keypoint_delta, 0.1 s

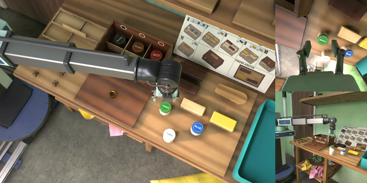R 78 1124 404, 0 100 1, 100 0 -3, 60. Base. Camera 1236, -2 93 36, 100 2 0

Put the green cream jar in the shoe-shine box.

R506517488500501492500501502
